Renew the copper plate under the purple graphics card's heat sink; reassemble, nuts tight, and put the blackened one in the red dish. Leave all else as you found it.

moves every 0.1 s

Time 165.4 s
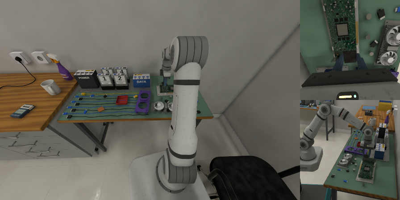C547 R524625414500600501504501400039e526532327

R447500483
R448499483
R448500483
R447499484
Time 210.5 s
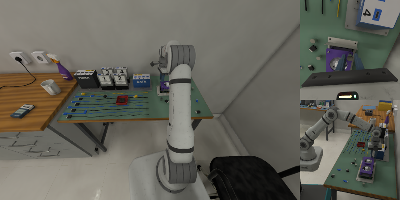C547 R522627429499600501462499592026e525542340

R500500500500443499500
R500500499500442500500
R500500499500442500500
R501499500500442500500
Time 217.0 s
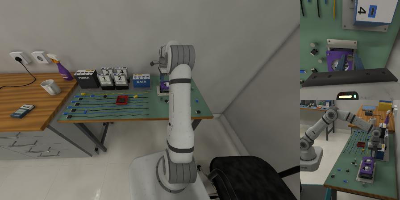C547 R522627429500600501471499596026e525542340

R500499500500442500500
R500500500500443500500
R500500500500443500500
R500500500500442499500
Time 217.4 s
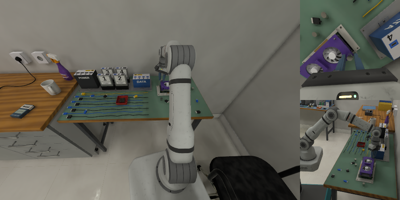C547 R522627429499600501411499545026e525542340

R500500500500442499500
R500500499500442500500
R500500499500442500500
R501499500500442500500
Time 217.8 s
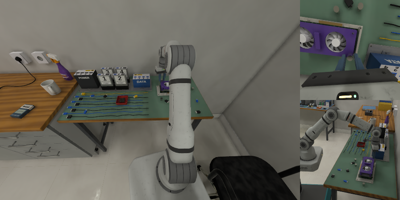C547 R522627429500600501407500464026e525542340

R500499500500443500500
R500500500500443500500
R500500500500442500500
R500500500500442500500
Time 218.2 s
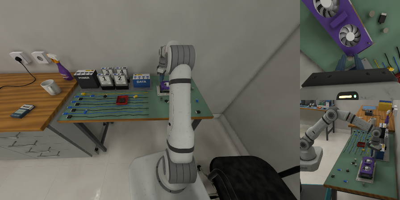C547 R522627429500600500462500407026e525542340

R500500500500442500500
R500500500501443500500
R500499500501449500500
R500499499500457499500
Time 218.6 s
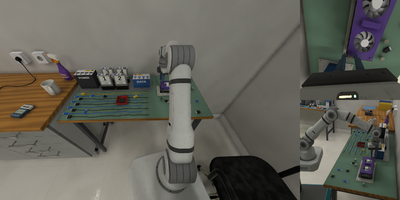C547 R522627429499600501539501408026e525542340

R500500499500474499500
R500500500500490500500
hold
hold
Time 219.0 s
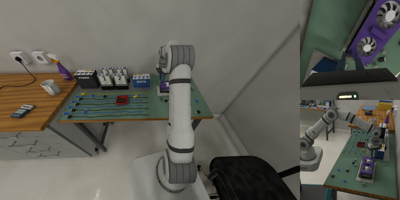C547 R522627429500600501559501420026e525542340

hold
hold
R500500500500501500474
R500500500500505500500
R500500500500518500500
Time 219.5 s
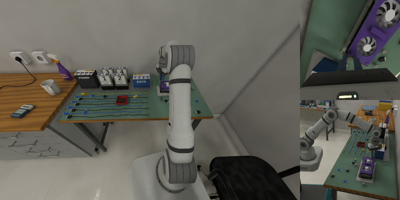C547 R522627429500600500557501418018e525542340

R500500500500533500500
R500500500500546500500
R499500500500554500500
R499500500500557500500
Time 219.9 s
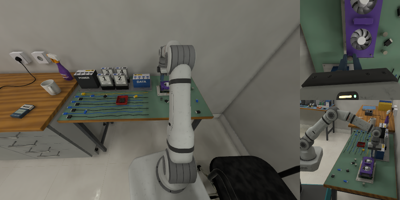C547 R522627429500600500501500400017e525542340

R499500500500558500500
R499500500500558500500
R499500500500558500500
R500500500501558500500
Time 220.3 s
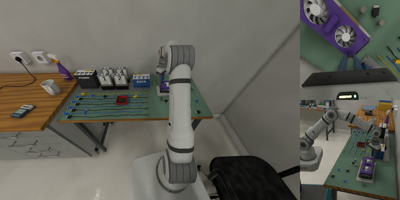C547 R522627429500600500427500431017e525542340

R500500500501558500500
R500500500500557501500
R500500500500557501500
R500500500500558500500
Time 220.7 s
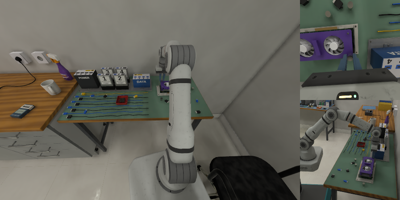C547 R522627429500600501400500506017e525542340

R500500500500558500500
R500500500500558500500
R500500500500558500500
R500500500500558500500
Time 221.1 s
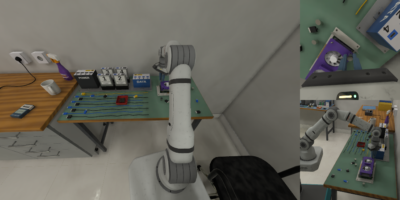C547 R522627429500600500437500577017e525542340

R500500500500558500500
R500500500501558500500
R500500500501558500500
R500500500501557501500
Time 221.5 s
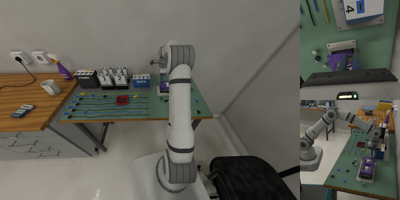C547 R522627429500600500514499599017e525542340

R500500500500557501500
R500500500500558500500
R500500500500557500500
R500500500500552500500
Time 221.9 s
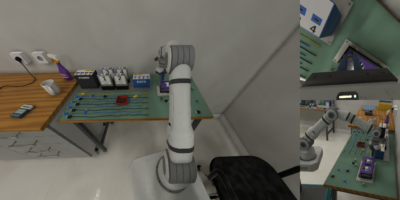C547 R522627429500600501581500558017e525542340

R500500500500543500500
R500500500500526500500
hold
R500500500500502500500
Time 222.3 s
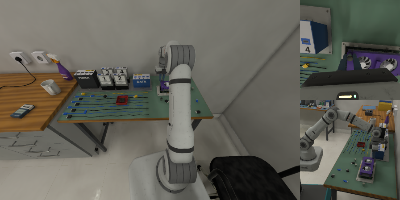C547 R522628429500600501598500521017e525542340

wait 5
R500501500
hold
hold
R500501500500499500510
R500501500500495500509
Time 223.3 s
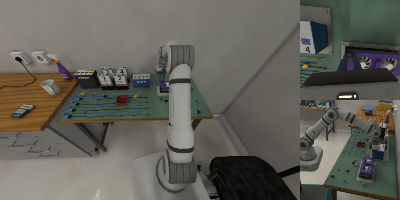C547 R522628429500600501598500522019e525542340

R500501500500481500500
R500500500500467500500
R500499499500454500500
R500499499500447500500
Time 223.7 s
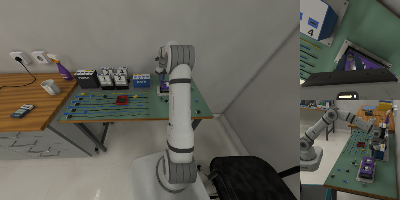C547 R522628429500600501575500567026e525542340

R500500500500443500500
R500500500500443500500
R500500500500443500500
R500500500500443500500
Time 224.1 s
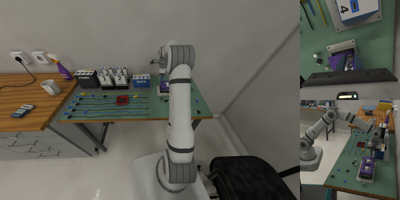C547 R522628429500600501503499600026e525542340

R500500500500442500500
R500500500500442500500
R500499499500443500500
R500499499500443500500
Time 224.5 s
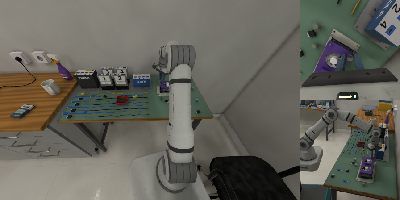C547 R522628429499600501429499571026e525542340

R500500500500443499500
R500500500500443499500
R500500500500442500500
R500500500500442500500
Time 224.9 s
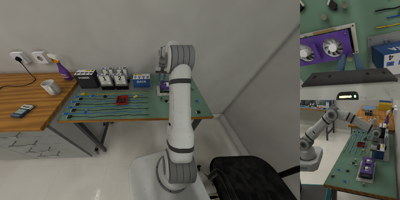C547 R522628429500600501400500496026e525542340

R501500500500443500500
R500500500500443499500
R500499500500443500500
R500500500500443500500
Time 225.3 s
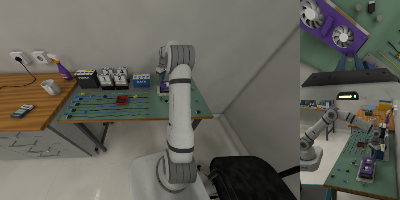C547 R522628429499600501434500425026e525542340

R500500500500443500500
R500500499500442499500
R500499499500442499500
R500499500500443500500
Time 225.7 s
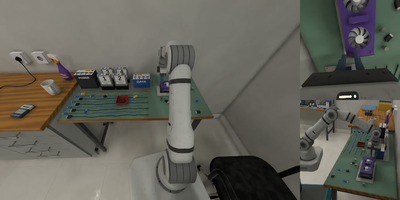C547 R522628429500600500510500400026e525542340

R500500500500443500500
R500500500500443500500
R500500500500442500500
R500500500500443500500
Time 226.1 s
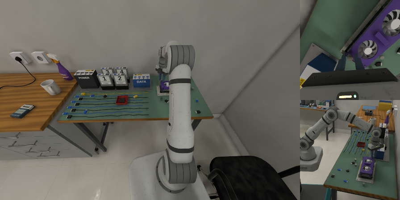C547 R522628429500600500579500439026e525542340

R500500500500449500500
R500499500501458500500
R500499500501474500500
R500500499500490500500
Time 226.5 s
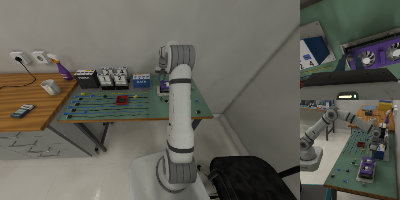C547 R522628429500600501599500485026e525542340

hold
R500500500
R500499500500500500474
R500500500500501500500
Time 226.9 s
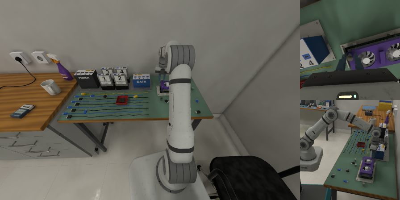C547 R522628429500600501599500485020e525542340

R500500500500505500500
R500500500500519500500
R500500500500534500500
R500500500500546500500
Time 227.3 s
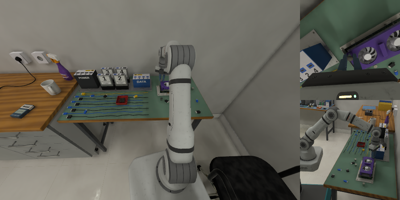C547 R522628429500600501588500453017e525542340

R500500500500553501500
R500500500500557501500
R500500500500558501500
R500500500500558500500
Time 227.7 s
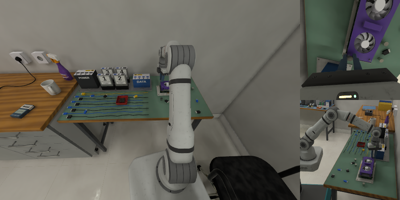C547 R522628429500600501527501404017e525542340

R500500500500558500500
R500500500500558500500
R500500500500557500500
R500500500500557500500
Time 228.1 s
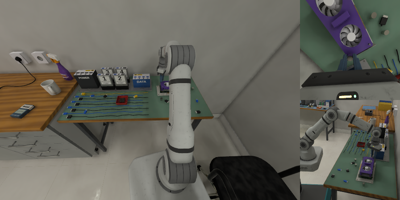C547 R522628429500600500449500414017e525542340

R500500500500558500500
R500500500501558500500
R500500500501558500500
R500500500500558501500
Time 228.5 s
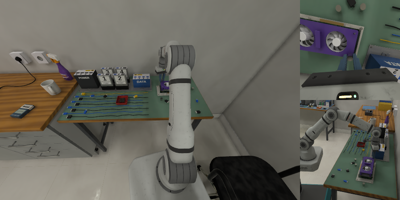C547 R522628429500600501402500480017e525542340

R500500500500558501500
R500500500500557500500
R500500500500557500500
R500500500500558500500
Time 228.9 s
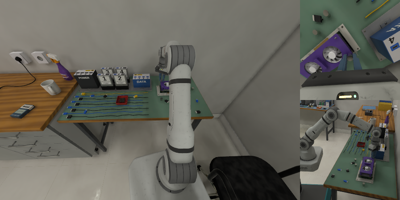C547 R522628429500600500418500557017e525542340

R500500500501558500500
R500500500501558501500
R500500500500558501500
R500500500500558501500
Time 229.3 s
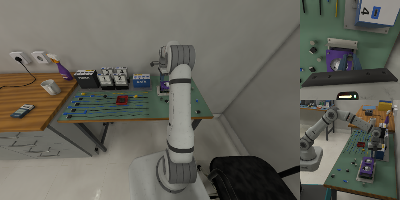C547 R522628429500600500486500599017e525542340

R500500500500557500500
R500500500500553500500
R500500500500545500500
R500500500500527500500
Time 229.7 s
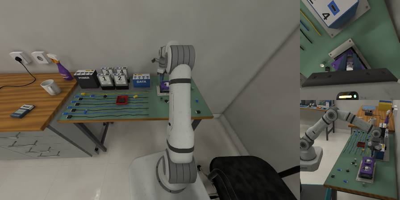C547 R522628429500600501551500586017e525542340

R500500500500511500500
hold
hold
R500500500500511500500
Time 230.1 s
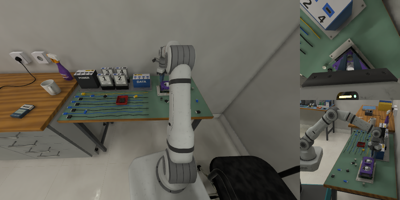C547 R522628429500600500556500583017e525542340

R500500500500522500500
R500500500500527500500
R500500500500526500500
R500500500500518500500
